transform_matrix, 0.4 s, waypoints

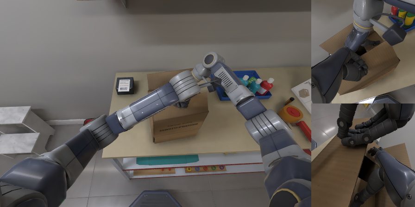R 574 -117 247, 8 0 -100, -13 99 -1, 96, tips 15 -37 105, 21 130 107, 4 131 108, -12 130 105, -31 125 83. L 475 -122 318, -10 -22 -97, -98 -13 14, 0, tips 15 -43 123, 21 -53 125, 4 -48 125, -13 -50 121, -28 -53 109. Base. Head 1 53. Camera 107 0 823, 60 1 -80, 1 -100 0
right matrix: -0.989 -0.128 0.075 0.574 -0.128 0.992 -0.004 -0.117 -0.074 -0.013 -0.997 0.247; gripper: 0.096; thumb: 0.015 -0.037 0.105; index: 0.021 0.130 0.107; middle: 0.004 0.131 0.108; ring: -0.012 0.130 0.105; little: -0.031 0.125 0.083
left matrix: 0.160 -0.982 -0.105 0.475 -0.966 -0.133 -0.223 -0.122 0.205 0.137 -0.969 0.318; gripper: 0.000; thumb: 0.015 -0.043 0.123; index: 0.021 -0.053 0.125; middle: 0.004 -0.048 0.125; ring: -0.013 -0.050 0.121; little: -0.028 -0.053 0.109
base: 0.000 0.000 0.000
head: 0.010 0.931

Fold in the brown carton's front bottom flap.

right matrix: -0.990 -0.125 0.069 0.574 -0.125 0.992 0.009 -0.117 -0.070 0.000 -0.998 0.245; thumb: 0.017 -0.037 0.105; middle: 0.005 0.130 0.108; ring: -0.013 0.131 0.105; little: -0.031 0.126 0.083
left matrix: 0.121 -0.992 0.024 0.488 -0.968 -0.123 -0.218 -0.123 0.220 0.003 -0.976 0.308; thumb: 0.015 -0.046 0.123; index: 0.021 -0.051 0.125; middle: 0.004 -0.049 0.125; ring: -0.013 -0.051 0.122
